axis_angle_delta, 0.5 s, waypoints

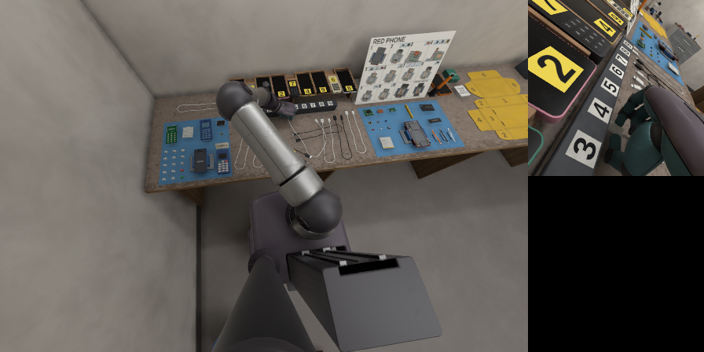R 619 -66 15, 4 -16 -99, 1 -99 16, 4, tips 17 34 106, 18 59 108, 7 45 63, -10 43 56, -22 42 51. Base. Camera -3 148 794, 36 -5 -93, -13 -99 0

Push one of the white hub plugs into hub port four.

position: 0.5 0.1 0.0; rotation: 0.03 -0.45 0.89 0.2; gripper: 0.0; thumb: 0.2 1.0 -0.4; index: 0.3 -1.3 -0.9; middle: 0.0 -0.1 0.0; ring: 0.0 0.0 0.0; little: 0.1 -0.1 0.1
base: 0.0 0.0 0.0
